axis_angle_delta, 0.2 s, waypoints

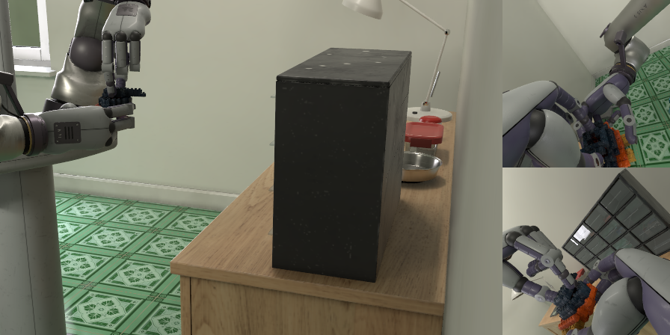R 569 -38 206, -62 78 -5, 79 62 0, 47, tips 16 15 137, 26 88 138, 5 68 138, -11 28 71. L 573 -21 248, 6 -8 -100, -79 61 -9, 9, tips 17 -26 137, 24 -71 138, 5 -32 78, -11 -28 71. Camera 1556 -564 435, -72 63 -29, 65 76 1

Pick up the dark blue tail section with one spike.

right position: 0.0 0.0 -0.1; rotation: 0.88 -0.48 0.00 0.3; gripper: 3.2; thumb: 0.3 3.2 -0.7; index: -0.1 -1.7 -0.3; middle: 0.0 -1.9 -0.9; ring: 0.0 0.0 0.0
left position: 0.1 0.1 0.0; rotation: 0.48 0.35 -0.81 0.5; gripper: 0.0; thumb: 0.1 -1.2 -0.2; index: -0.1 1.1 -0.3; middle: 0.0 0.0 0.0; ring: 0.0 0.0 0.1
